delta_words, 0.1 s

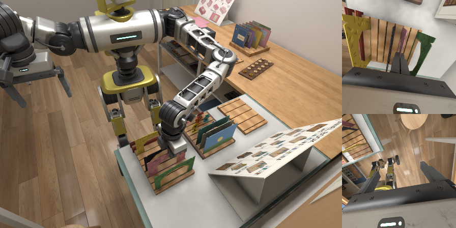R -352 360 392, 0 100 0, -92 0 -38, 110. L 12 577 342, 0 100 0, 50 0 -87, 1. Base. Camera 700, 1 73 68, 100 -2 0

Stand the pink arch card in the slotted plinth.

L up 8 tipaway 0 close 1 B500500500
